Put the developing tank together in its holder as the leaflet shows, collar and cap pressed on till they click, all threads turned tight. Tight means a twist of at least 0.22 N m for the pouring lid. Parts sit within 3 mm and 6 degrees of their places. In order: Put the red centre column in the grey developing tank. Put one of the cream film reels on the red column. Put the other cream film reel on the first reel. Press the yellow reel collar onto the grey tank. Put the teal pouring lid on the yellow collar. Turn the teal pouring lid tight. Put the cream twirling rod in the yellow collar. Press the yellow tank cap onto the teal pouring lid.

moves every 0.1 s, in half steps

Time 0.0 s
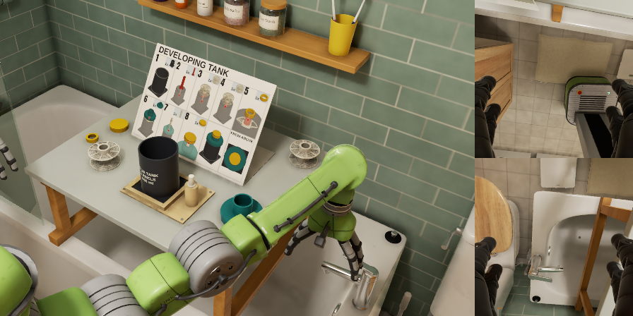C539 R554710431500600500410500543126t518426647i518574647m482574647r482426647e492662387 L350710501500600500590500457126t518574647i518426647m482426647r482574647e343674428

R497498497 L499498498t500499500i500501500m500501500r500499500
L515494500500504500500t500494500i500506500m500506500r500494500
L545486503500510500500t500489500i500512500m500512500r500488500
L575480507500516500500t500489500i500511500m500511500r500489500
L595476509500520500500t500491500i500511500m500511500r500489500
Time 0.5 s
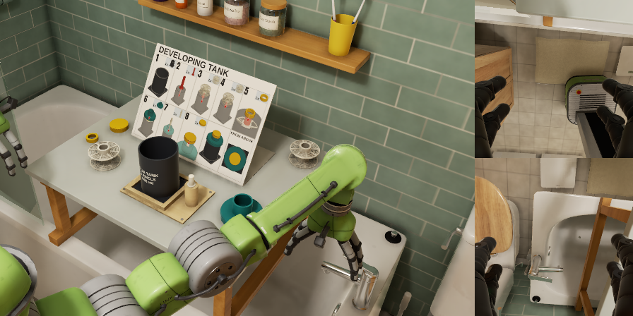C539 R554710431500600500410500543126t518426647i518574647m482574647r482426647e492662387 L361707502500600500586500450107t518562647i518439647m482439647r482561647e346671430

L604472510500522500500t500494500i500511500m500511500r500489500
L605470512501524497500t500495500i500511500m500511500r500489500e549476529
L605470512501524497500t500495500i500511500m500511500r500489500e553480534
L604472510501522497500t500493500i500511500m500511500r500489500e556482535
L593474508502520499500t500492500i500511500m500511500r500489500
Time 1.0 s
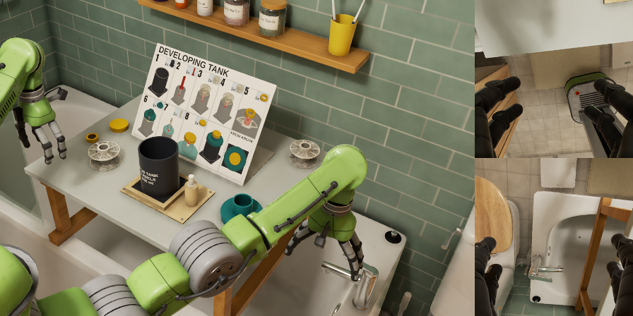C539 R554710431500600500410500543126t518426647i518574647m482574647r482426647e492662387 L389700505499600499574500433080t518552647i518456647m482456647r482544647e359664438

L574478505502516499500t500491500i500511500m500511500r500489500
L545486505501510497500t500491500i500512500m500512500r500488500
L518494501t500491500i500511500m500511500r500489500
L500498500501502497500t500492500i500505500m500505500r500495500
L495498498t500489500i500504500m500504500r500496500
